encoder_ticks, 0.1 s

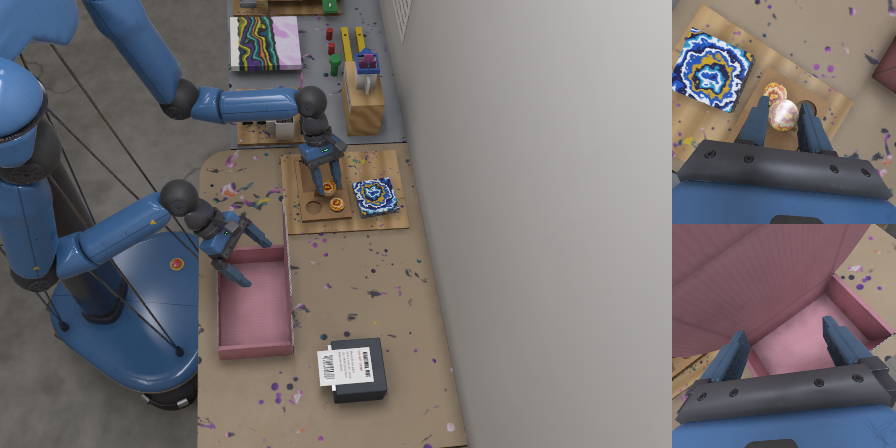R joints -25 -21 136 -29 -81 -141, 418 -175 158, 66 -22 -72, -31 -95 0, 94. L joints -4 13 94 24 -88 128, 567 91 87, 26 -42 -87, -86 -52 -1, 38. Torso joints 727. Base. Camera 547 -780 1372, 3 51 -86, 100 6 7
1762,1811,3590,1718,1130,449,94,2001,2192,3120,2318,1042,3507,38,727,0,0,2048

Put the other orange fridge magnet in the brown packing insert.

1761,1811,3590,1718,1130,449,94,1981,2180,3117,2344,1020,3435,32,727,0,0,2048
